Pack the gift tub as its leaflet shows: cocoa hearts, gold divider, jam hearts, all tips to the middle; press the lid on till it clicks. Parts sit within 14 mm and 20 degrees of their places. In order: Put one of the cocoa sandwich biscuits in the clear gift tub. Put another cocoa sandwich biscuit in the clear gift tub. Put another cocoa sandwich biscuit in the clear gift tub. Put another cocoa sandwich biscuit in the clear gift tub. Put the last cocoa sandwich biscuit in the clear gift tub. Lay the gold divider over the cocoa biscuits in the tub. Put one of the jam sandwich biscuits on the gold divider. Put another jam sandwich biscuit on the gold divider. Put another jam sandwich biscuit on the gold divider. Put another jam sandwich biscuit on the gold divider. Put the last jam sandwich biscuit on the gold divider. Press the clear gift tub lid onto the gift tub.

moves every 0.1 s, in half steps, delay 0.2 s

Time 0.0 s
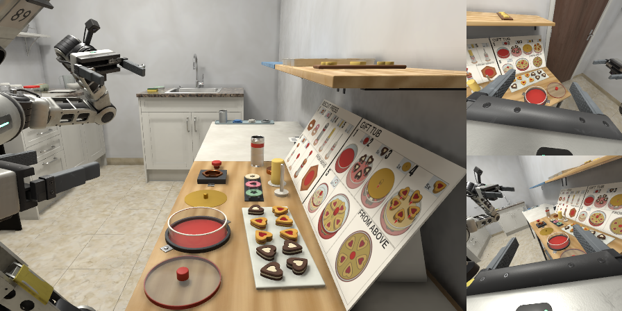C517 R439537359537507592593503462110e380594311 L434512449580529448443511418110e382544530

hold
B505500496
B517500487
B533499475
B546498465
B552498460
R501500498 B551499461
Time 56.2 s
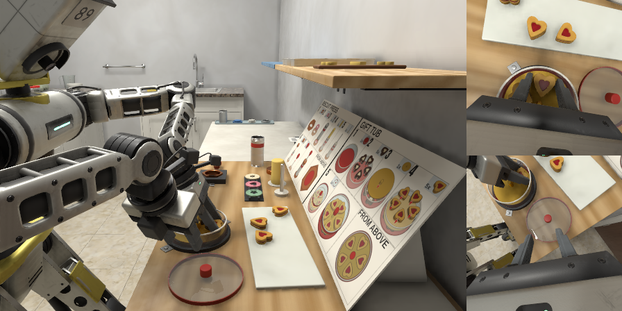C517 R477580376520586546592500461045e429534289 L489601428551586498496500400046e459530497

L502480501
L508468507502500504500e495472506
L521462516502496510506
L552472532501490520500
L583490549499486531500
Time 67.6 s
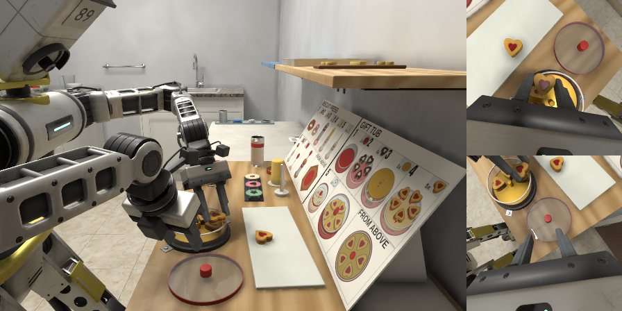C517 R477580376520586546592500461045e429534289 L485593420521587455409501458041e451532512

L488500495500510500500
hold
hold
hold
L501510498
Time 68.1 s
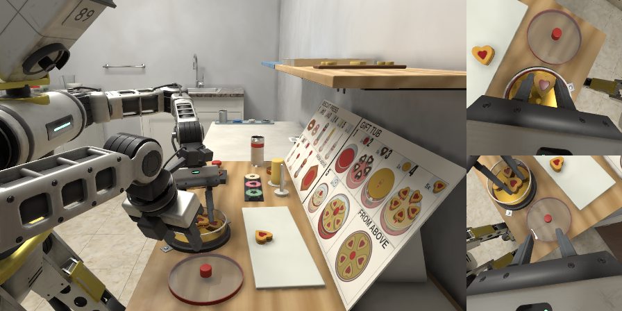C517 R477580376520586546592500461045e429534289 L480594417514586452404500473041e452533511

L501520496
L501530496
L501534496e506508490
L500524497e505502491
L500510500500500500505e502504494
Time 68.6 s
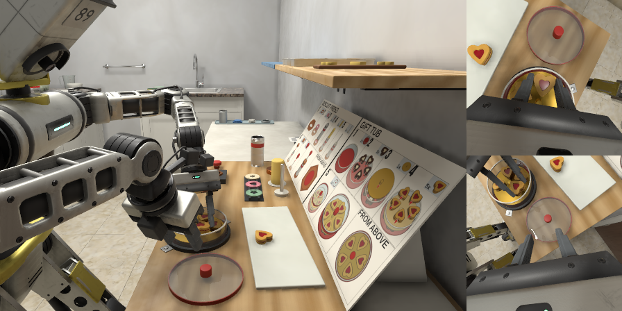C517 R477580376520586546592500461045e429534289 L480599416514586452404500473041e453535510

hold
hold
hold
L500500500
hold
L500496500
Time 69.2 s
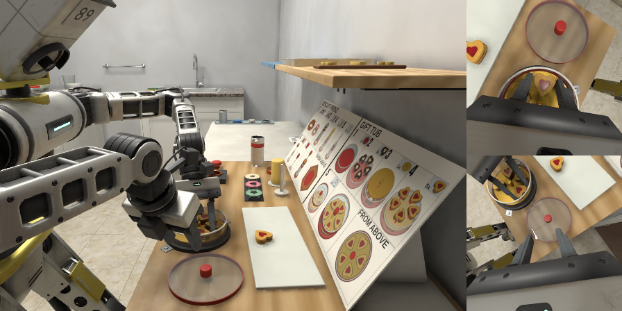C517 R477580376519586546592500461045e429534289 L480601416514586452404500473046e453536510

L500486500
L507474501503498500500
L519464506507494501500
L547468507514488505506
L584482504525478508500
R501500498 L608494502531472514500
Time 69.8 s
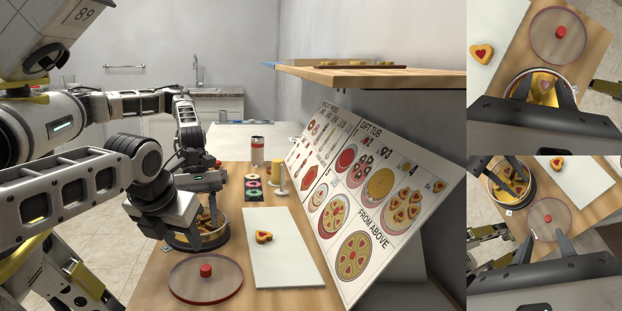C517 R477580376520586546592500461045e429534289 L483595417514588455405500469046e454531508

L613498501532468515500
L604500503529470515500
L585504503523476513500
L560514502516484509500
L533526502510492504500
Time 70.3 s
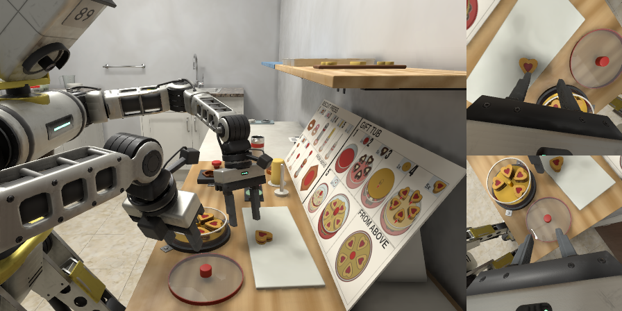C517 R478580376520586546592500461045e429534289 L511593418510598484416499446052e464529482

L514528502504496501500
L504518501
L500508500
hold
hold
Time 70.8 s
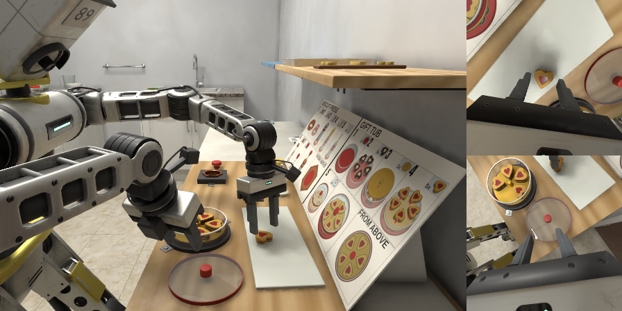C517 R478580376520586546592500461045e429534289 L517598418507599490419500441052e465532476

hold
L501508498
L501516498
L500524500
L500528500500500500497
L500522500
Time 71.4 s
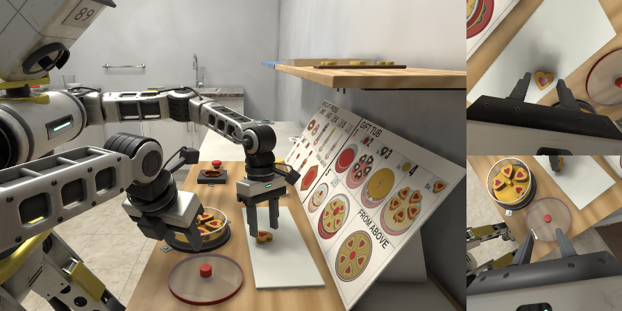C517 R478580376519586546592500461045e429534289 L517601418507599490419500441052e465534475

L500510500
L502502501500500500497
hold
L500500500500500500497
hold
